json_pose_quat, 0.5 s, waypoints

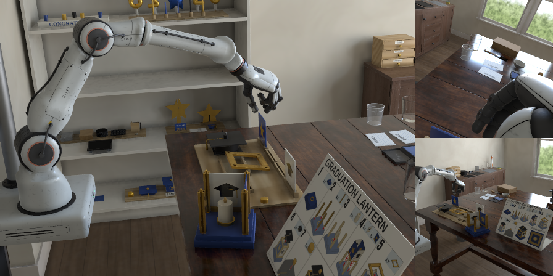R 775 288 180, 5 30 -95, 100 0 5, 18, tips 21 47 176, 34 86 178, 9 86 178, -14 57 94, -30 56 84. Base. Camera 405 -1478 778, 9 93 -37, 99 -12 -4
{"arm": {"position": [0.775, 0.288, 0.180], "rotation": [0.089, -0.696, -0.702, -0.122], "gripper": 0.018, "thumb": [0.021, 0.047, 0.176], "index": [0.034, 0.086, 0.178], "middle": [0.009, 0.086, 0.178], "ring": [-0.014, 0.057, 0.094], "little": [-0.030, 0.056, 0.084]}, "base": [0.000, 0.000, 0.000]}

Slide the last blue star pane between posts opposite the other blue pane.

{"arm": {"position": [0.790, 0.335, 0.159], "rotation": [0.114, -0.687, -0.705, -0.134], "gripper": 0.017}}
